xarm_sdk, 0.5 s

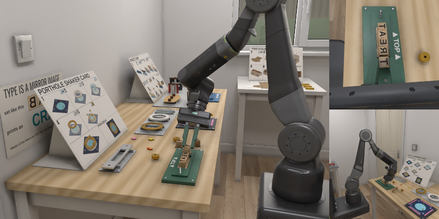R 412 -12 58, 6 59 -81, 99 9 14, 19. Base. Camera 179 961 452, 30 -92 -26, -95 -31 -1
arm.set_servo_cartesian([411.5, -12.0, 58.0, 170.2, -35.0, 100.7])
arm.set_gripper_position(146)
base.move(0.0, 0.0, 0.0)

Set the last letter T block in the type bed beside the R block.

arm.set_servo_cartesian([410.6, -6.1, 47.7, 170.4, -35.5, 100.6])
arm.set_gripper_position(84)
base.move(0.1, 0.0, 0.0)
